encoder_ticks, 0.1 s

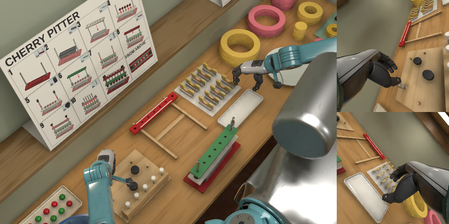R joints 26 85 -52 123 39 -35 46, 397 -353 143, 7 2 -100, 97 23 7, 53, tips 15 13 125, 24 80 126, 6 81 126. L joints 64 44 -84 81 80 -32 -12, 543 198 92, 5 -5 -100, -72 70 -7, 25, tips 15 -27 125, 24 -67 125, 7 -66 125. Torso joints 439. Base. Camera -44 588 1383, 38 -44 -82, -76 -65 0
2345,3011,1451,3442,2488,1649,2576,53,15,13,125,24,80,126,6,81,126,2774,2554,1097,2964,2961,1679,1912,25,15,-27,125,24,-67,125,7,-66,125,439,0,0,2048

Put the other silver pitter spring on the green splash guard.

2345,3011,1451,3442,2488,1649,2576,53,15,12,125,23,81,126,6,81,126,2755,2561,1112,2922,3026,1685,1818,25,15,-27,125,24,-68,125,7,-67,125,439,0,0,2048
